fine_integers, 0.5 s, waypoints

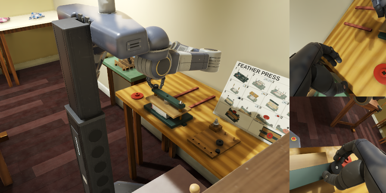R 359 144 136, 0 0 -100, -77 64 0, 34, tips 32 24 123, 23 72 125, 7 72 124, -10 42 56, -22 42 51. L 369 371 203, 0 0 -100, -91 42 0, 44, tips 15 -17 124, 24 -76 125, 6 -77 125, -10 -41 66, -21 -39 59. Base. Camera -394 -868 807, 48 72 -51, 82 -57 -3
35924,14390,13593,-13325,28404,9,3363,3249,2353,12330,2331,7244,12491,653,7188,12416,-992,4238,5594,-2184,4169,5053,36927,37101,20341,-16870,26499,-75,4420,1488,-1715,12394,2366,-7619,12516,582,-7650,12517,-989,-4054,6597,-2148,-3940,5940,0,0,0

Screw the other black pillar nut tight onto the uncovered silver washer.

35909,14960,13467,-13317,28446,-24,3793,1514,2003,12421,2331,7256,12469,659,7361,12493,-983,4157,6279,-2106,3984,5631,37001,37346,20229,-16880,26504,-80,4403,1481,-1738,12391,2364,-7624,12514,579,-7656,12514,-991,-4073,6563,-2100,-3921,5937,12,31,8
